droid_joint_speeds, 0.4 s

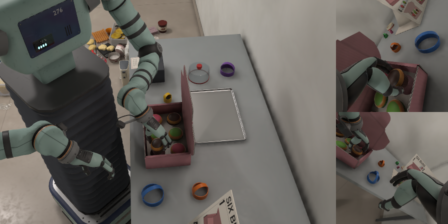R joints 53 65 -69 120 58 -53 57, 436 -150 1011, 6 5 -100, 80 60 8, 55, tips 13 5 105, 18 73 106, 3 73 106. L joints 24 20 -48 104 32 -111 107, 422 96 899, 0 1 -100, -96 -29 0, 43, tips 13 -12 105, 18 -67 105, 3 -67 105. Torso joints 377. Base. Camera 969 -377 1880, -48 46 -75, 71 71 -2

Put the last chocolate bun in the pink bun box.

[0.00, 0.00, 0.00, 0.00, 0.00, 0.00, 0.00, 0.31, 0.000, 0.000, 0.000, 0.000, 0.000, 0.000, 0.000, 0.000, 0.000, 0.02, 0.04, -0.17, -0.26, -0.16, 0.37, 0.02, 0.65, 0.000, 0.003, 0.001, 0.000, 0.000, 0.000, 0.000, -0.003, 0.001, -0.001, 0.000, 0.000, 0.000]
